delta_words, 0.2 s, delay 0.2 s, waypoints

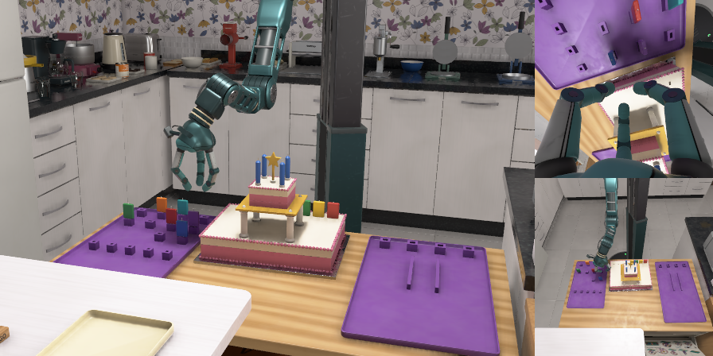R -170 488 1547, 1 100 2, 90 -2 43, 33, tips 0 -24 152, 22 12 152, -22 12 152. Base. Camera 653, 0 29 96, 100 -1 0

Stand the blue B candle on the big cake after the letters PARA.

R left 31 down 40 near 6 tipnear 1 cw 4 tipleft 1 close 1t500499500i500500500m500499500 B500500500
